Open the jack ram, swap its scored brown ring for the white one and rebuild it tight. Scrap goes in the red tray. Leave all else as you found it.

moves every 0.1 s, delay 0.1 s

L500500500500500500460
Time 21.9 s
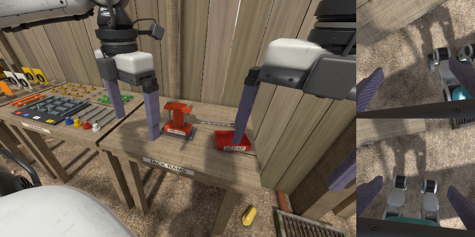C534 R542548290500600500577500437128e588498233 L473555323499600501578501437128e401501307

R502500498 L500500500500500500460
R504500495 L500500500500500500460
R512500484
R522500470
R530500460 L501500499500500500460
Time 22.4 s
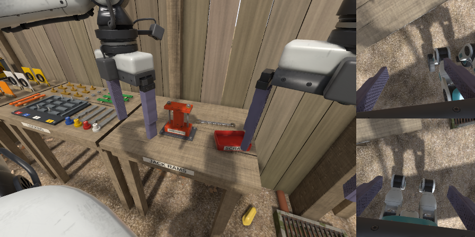C534 R548548283500600500577500437128e595498226 L473555323500600500578501437088e401501307

R533500456e531505457 L500500500500500500460
R534500455e529506454 L500500500500500500460
R534499454e526510454 L500499500500500500460
R535499454e521509450 L500500500500500500470
R535500455e514505445
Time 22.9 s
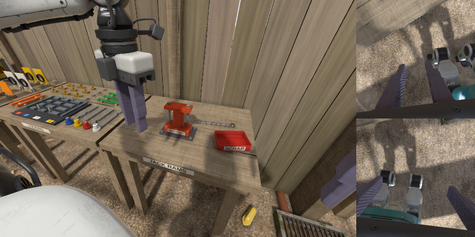C534 R567548258500600501577501437128e610503200 L473555323500600500578500437026e401501307

R534500454e511510446
R534499454e510517450
R533499456e507520454
R531500459e503520457
R524500468
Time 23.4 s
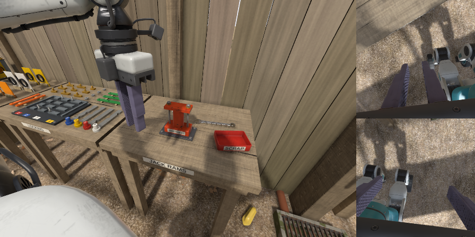C534 R586548232499600501577501437128e615512172 L473555323500600500578500437026e401502307

R514499482
R506499493
hold
hold
hold
R500498500 L500497500
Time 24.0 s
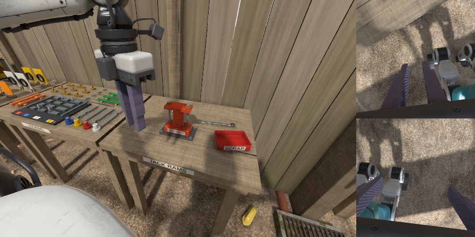C534 R589548229500600500577500437128e615515167 L473555323500600500578500437026e401501307

R500491500e500491500 L500491500e501490500
R500483500e500482500 L500483500e500481500
R500477500e500478500 L500477500e500477500
R500474500e500477501 L500474500e501477499
R500476500e500478501 L500476500e501478499
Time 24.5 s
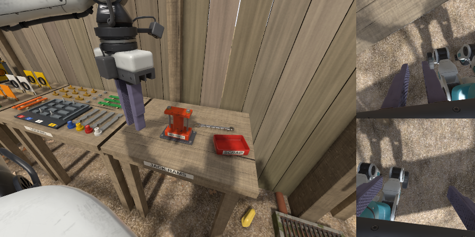C534 R589546229500600500577500437128e615515168 L473553323500600500578500437026e401502306

R500480500e500480500 L500480500e500480500
R500481500e500480500 L500481500e500480500
R500481500e500480499 L500481500e500480500
R500486500e500482498 L500485500e499482502
R500494500
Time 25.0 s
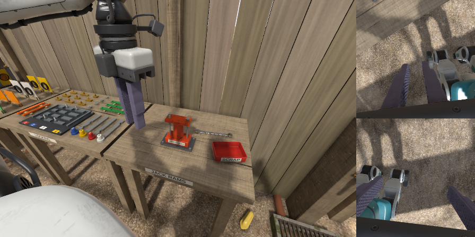C534 R589548229500600500577500437128e615515168 L473554323500600500578500437026e401501306

hold
hold
hold
hold
R500499500
B506500500
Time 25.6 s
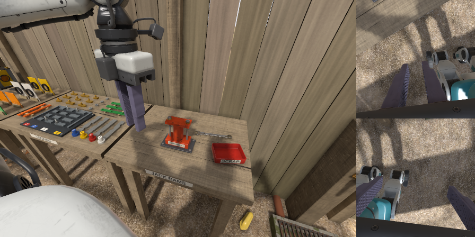C534 R589548229500600500577500437128e615515167 L473555323500600500578500437026e401501307

B519500500
B533500500
L502501503500500501500 B544500500
B553500500
B558500500
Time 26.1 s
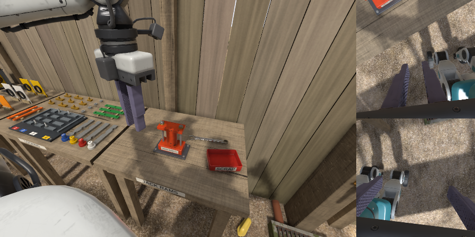C533 R589548229500600500577500437128e615515168 L473555323499600501578501437026e401501307

B559500500
B556500500
B549500500
B540500500
B529500500
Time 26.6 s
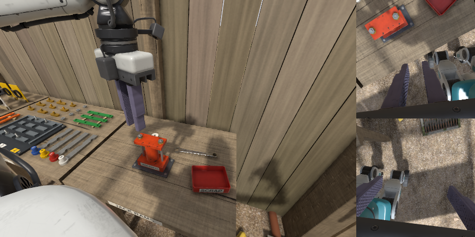C534 R589548229500600500577500437128e615515167 L473555323499600500578501437026e401501306

B515500500
hold
hold
hold
hold
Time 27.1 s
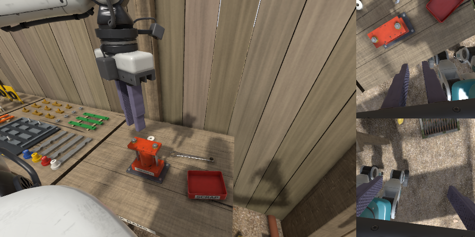C533 R589548229500600500577500437128e615515168 L473555323499600501578501437026e401501307

hold
hold
hold
hold
L499500502500499500500
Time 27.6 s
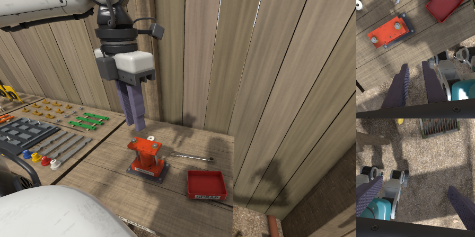C534 R589548229500600500577500437128e615515167 L473555323499600501578501437026e401501307

L497500503500498500500
L494500505501497499500e494503496
L491500508501496499500e492504494
L489501509501495499500e491506495
L488502511501494499500e490508495
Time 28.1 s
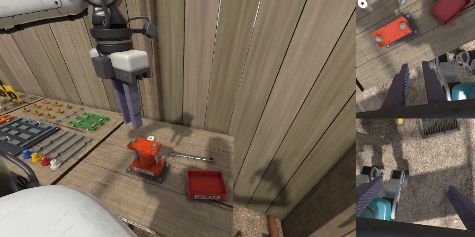C534 R589548229500600500577500437128e615515167 L469555326501600502582500442026e398503305

L486502512501493498500e489509494
L484503513501493498500e488511493
L483505513500492498500e488513494
L483507513500492498500e488515494
L483508513500492498500e488517495
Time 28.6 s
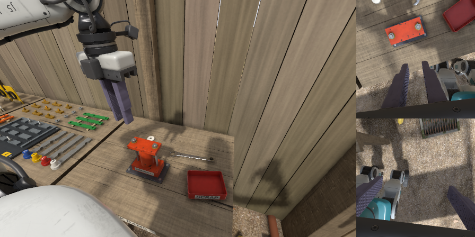C534 R589548229500600500577500437128e615515167 L460557333505600503589496455026e391511301

L483510512499492498500e489518496
L484512511499493498500e491518497
L486514511499494498500e492521499
L488515511499494498500e494522501
L491516510498495499500e496520503
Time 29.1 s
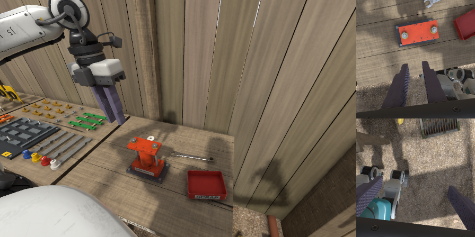C534 R589548229500600500577500437128e615515167 L452564340510599501594491467026e386522300

L493517509498496500500e499520506
L495518509498497500500e500521507
L498517508498498500500e502518508
L500515508499499501500e504516510
L501514508500499502500e504516510
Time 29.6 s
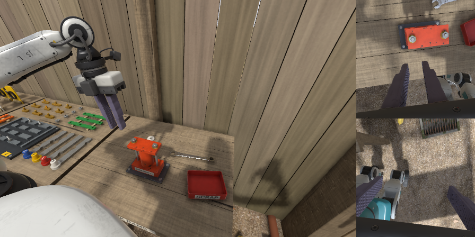C534 R589548229500600500577500437128e615515167 L450574344511599498595489472026e386533304

L502513508500500502500e505513510
L503512508500500502500e506510511
L503510507500500503500e506507510
L503508507500501503500e506505510
L503507507501501503500e506504509
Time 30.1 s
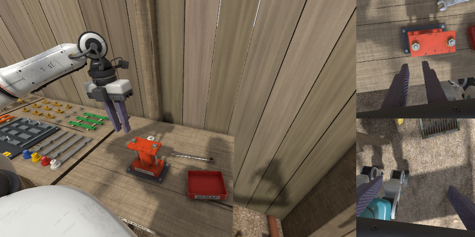C534 R589548229500600500577500437128e615515168 L451580349506600498596493472026e389538310

L502505506501501503500e505502508
L502504505501501503500e505501507
L502503505501500503500e505501506
L501502504501500502500e504501505
L501502503501501501500
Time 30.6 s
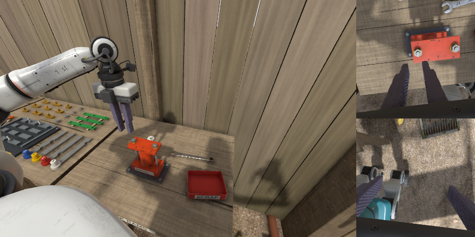C534 R589548229500600500577500437128e615515167 L452582352501600499596499471026e392538313

L500501503501500501500
L500500501500500501500
L500500500
hold
hold
L501503501
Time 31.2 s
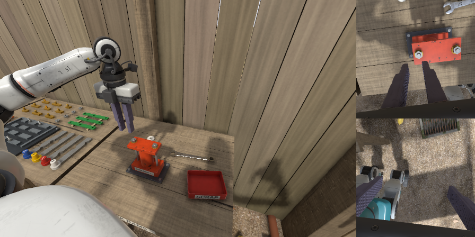C534 R589548229500600500577500437128e615515168 L453582352500600500596500471026e393539314

L502506501
L503512502
L504517503501500500500
L505519504
L505519503
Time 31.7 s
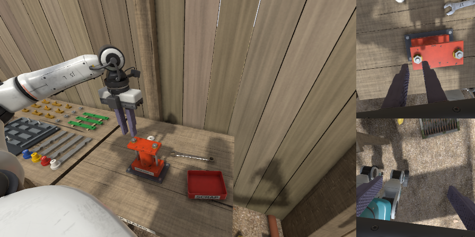C534 R589548229500600500577500437128e615515168 L454589354500600500596500471026e393539314

L504518502
L502517502
L501512501
L500506500500500500474
L500502500
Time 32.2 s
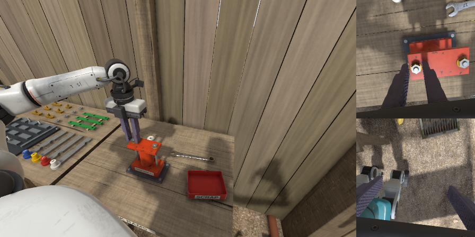C534 R589548229500600500577500437128e615515168 L456597354500600500596500470026e393539314

hold
hold
hold
hold
L499500500500476500500
L500500500500451500500
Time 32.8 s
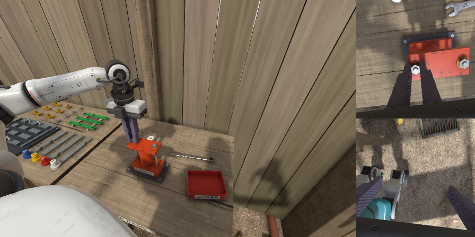C534 R589548229500600500577500437128e615515168 L456597354500600500599500485016e393539314

L500500500500443500500
L500500500500442500500
L500500500500442500500
L500500500500443500500
L500500500500443500500
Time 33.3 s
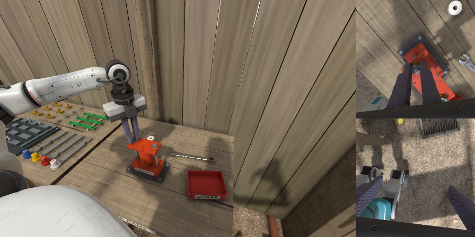C534 R589548229500600500577500437128e615515168 L456597354500600501558500581016e393539314

L500500500500442499500
L500500501500442499500
L500500501500443500500
L500500501500442500500
L500500501500442500500
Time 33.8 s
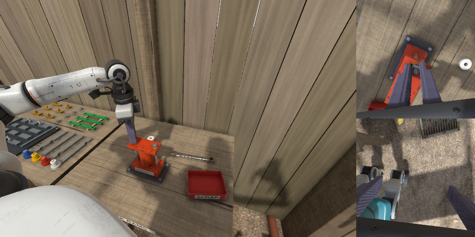C534 R589548229500600500577500437128e615515168 L455597354500600500453500588016e393539314

L500500501500443500500
L500500501500442500500
L500500501500442500500
L500500501500442500500
L500500502500442500500
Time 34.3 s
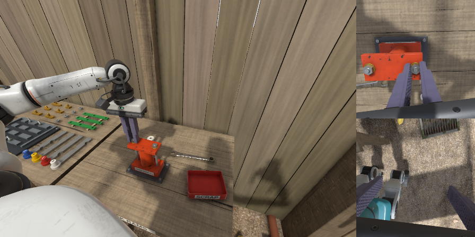C534 R589548229500600500577500437128e615515168 L456597354500600500400500497016e393539314

L500500502500443500500
L500500502500443500500
L499500501500442500500
L499500501500442500500
L499500501500442500500
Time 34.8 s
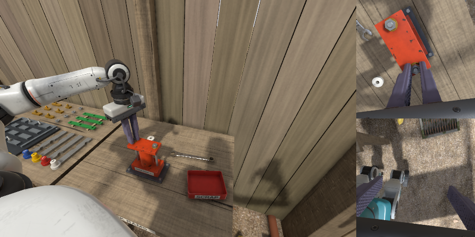C534 R589548229500600500577500437128e615515168 L456596354500600500457500410016e393539314

L499500501500442500500
L499500501500446500510
L499500501500467500500
hold
hold
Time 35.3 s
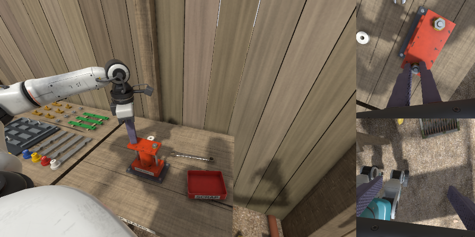C534 R589548229500600500577500437128e615515168 L456596355500600501529501404026e393539314

L499500500499500500500
hold
L501500500500504500500
L501500500500524500500
L500500500500546500500
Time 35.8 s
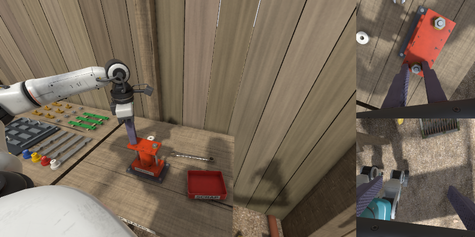C534 R589548229500600500577500437128e615515168 L456596355500600500514500401026e393539314

L500500500501555500500
L500500500501557500500
L500500500500557500500
L500500500500557500500
L500500500500557500500
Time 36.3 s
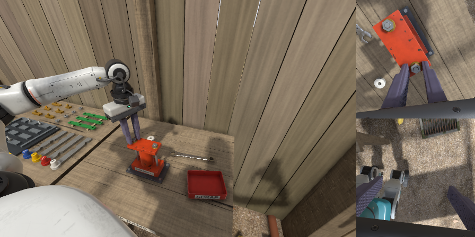C534 R589548229500600500577500437128e615515168 L456596355500600500419500441026e393539314

L500500500500556500500
L500500500501556500500
L500500500501557500500
L500500500500557500500
L500500500500557500500
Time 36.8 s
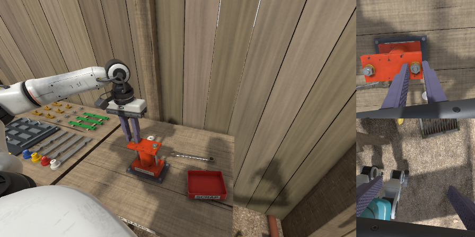C534 R589548229500600500577500437128e615515168 L456596355500600500410500544026e393539314

L500500500500557500500
L500500500500556500500
L500500500500556500500
L500500500500557500500
L500500500500557500500
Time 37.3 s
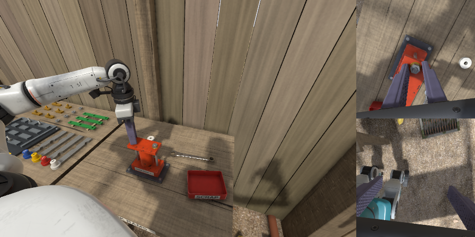C534 R589548229500600500577500437128e615515168 L456596355500600500509500600026e393539314

L500500500500557500500
L500500500500557500500
L500500500500556500500
L500500500500556500500
L500500500500557500500
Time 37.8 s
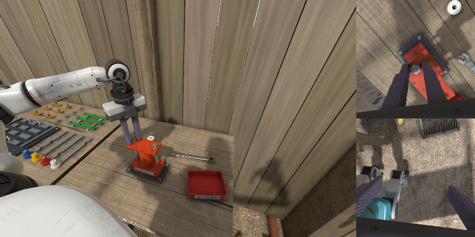C534 R589548229500600500577500437128e615515168 L456596355500600500588500548026e393539314

L500500500500557500500
L500500500500553500474
L500500500500532500500
L500500500500511500500
hold
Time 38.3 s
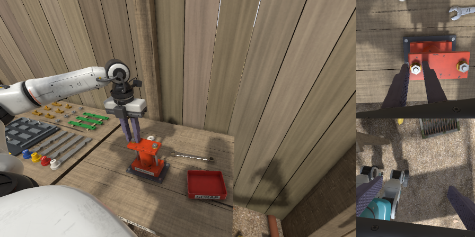C534 R589548229500600500577500437128e615515168 L456596355500600500597500478026e393539314

hold
hold
L499500500500496500500
L499500500500476500500
L500500500500454500500
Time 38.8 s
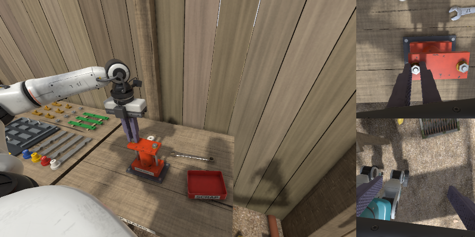C534 R589548229500600500577500437128e615515168 L456596355500600500600500493016e393539314

L500500500500445500500
L500500500500443500500
L500500500500443500500
L500500500500444500500
L500500500500443500500
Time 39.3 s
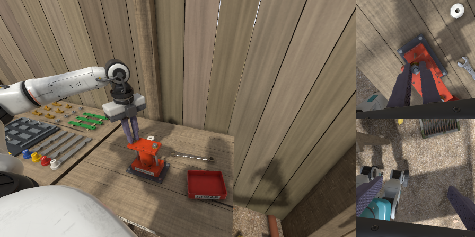C534 R589548229500600500577500437128e615515168 L455596355500600501553500585016e393539314

L500500500500443500500
L501500500500444500500
L501500501500443500500
L501500501500443499500
L501500501500443499500
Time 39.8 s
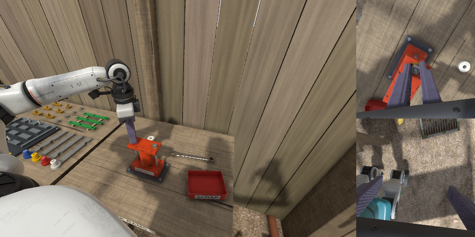C534 R589548229500600500577500437128e615515168 L455596354500600500449500586016e393539314

L501500501500443500500
L500500502500443500500
L500500502500444500500
L500500502500443500500
L500500502501443500500
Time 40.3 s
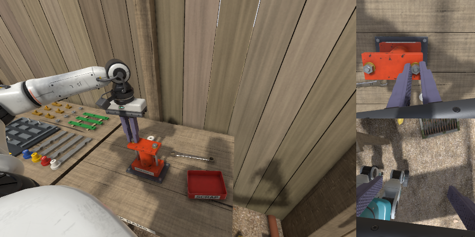C533 R589548229500600500577500437128e615515168 L456596354500600500400500495016e393539314

L500500502501443500500
L500500502500443500500
L499500502500443500500
L499500502500443500500
L499500501500443501500
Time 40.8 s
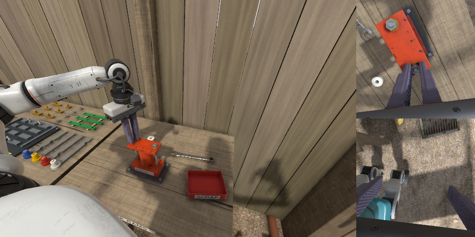C534 R589548229500600500577500437128e615515168 L456596354500600500458500409016e393539314

L499500501500443501500
L499500501500447500510
L499500501500468500500
L499500501500489501500
hold
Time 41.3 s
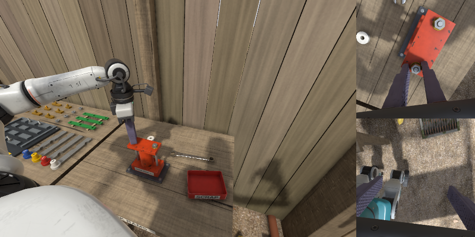C534 R589548229500600500577500437128e615515168 L456596355500600500530501404026e393539314

hold
hold
L500500499500525499500
L500500499500549499500
L500500499500556500500
L500500499500557500500
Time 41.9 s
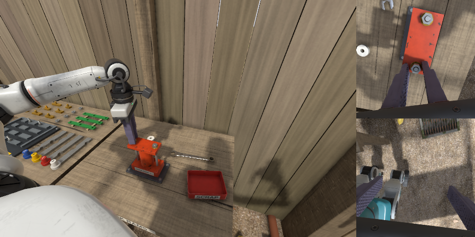C534 R589548229500600500577500437128e615515168 L456596354500600500472500404026e393539314

L500500500500557500500
L500500500500556500500
L500500500501556500500
L500500500501557500500
L500500500500557500500
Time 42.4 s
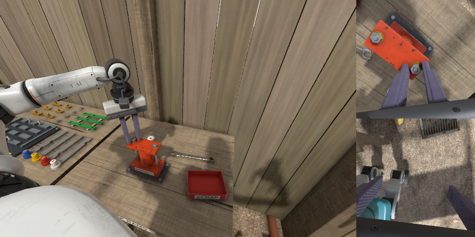C534 R589548229500600500577500437128e615515168 L456596354500600500405500470026e393539314

L500500500500557500500
L501500500500557499500
L500500500500557499500
L500500500500556500500
L500500500501556500500
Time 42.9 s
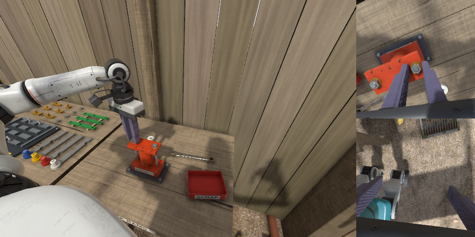C534 R589548229500600500577500437128e615515168 L456596354500600500430500571026e393539314

L500500500501557500500
L500500500500557500500
L500500500500557500500
L500500500500557500500
L500500500500556500500
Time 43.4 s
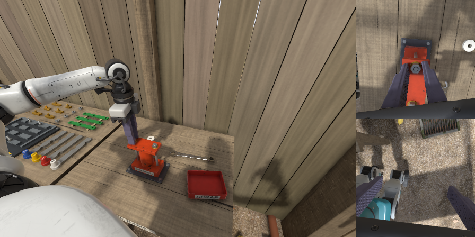C534 R589548229500600500577500437128e615515167 L456596354500600500531500595026e393539314

L500500500500556500500
L500500500500557500500
L500500500500557500500
L500500500500557500500
L500500500500553500474
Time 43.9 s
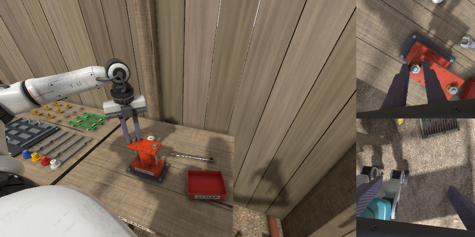C534 R589548229500600500577500437128e615515168 L456596354500600500599500517026e393539314

L500500500500532500500
L500500500500511500500
hold
hold
hold
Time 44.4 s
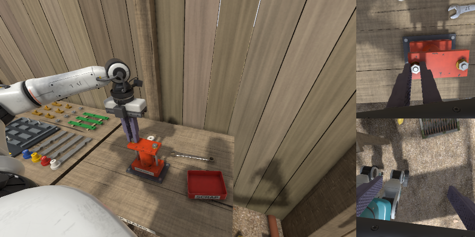C534 R589548229500600500577500437128e615515168 L456596354500600500597500477016e393539314

L500500500500496500500
L500500500500475500500
L500500500500454500500
L500500500500445500500
L500500500500444500500
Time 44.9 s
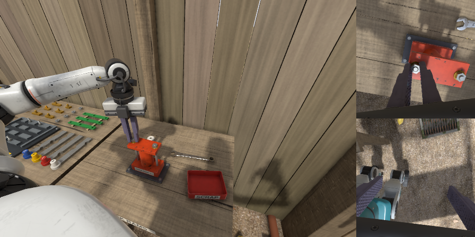C534 R589548229500600500577500437128e615515168 L456596354500600500597500524016e393539314

L500500500500444500500
L500500500500443500500
L500500500499443500500
L500500500499443500500
L500500500500443500500
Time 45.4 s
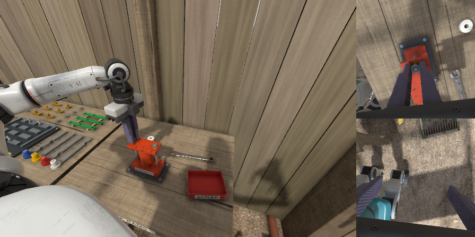C534 R589548229500600500577500437128e615515168 L456596354500600500523500597016e393539314

L500500500500443500500
L500500500499443500500
L500500500499444500500
L500500500499444500500
L500500500500443500500
